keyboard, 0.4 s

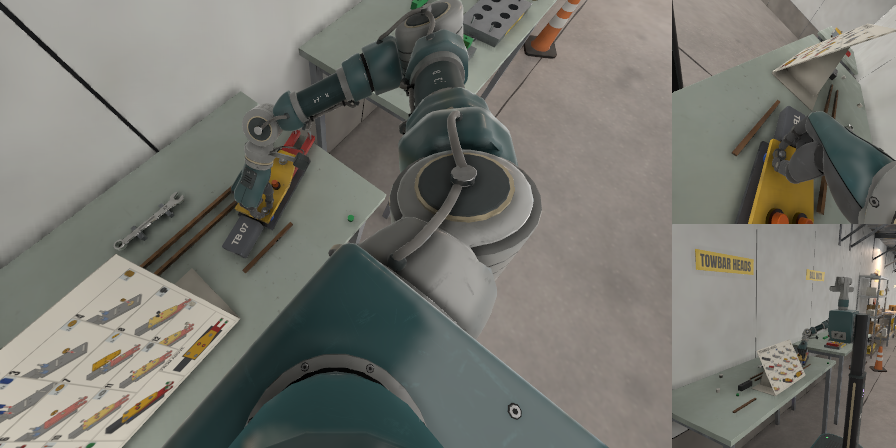R -185 575 263, 1 100 0, -54 0 -84, 5, tips 16 34 124, 16 64 126, 7 44 63, -10 43 56, -22 42 51. Base. Head -49 69. Camera 638, 0 93 36, 100 0 0

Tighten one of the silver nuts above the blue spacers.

> a1 w1 q44 z7 thumb 0 -6 0 index 0 5 0
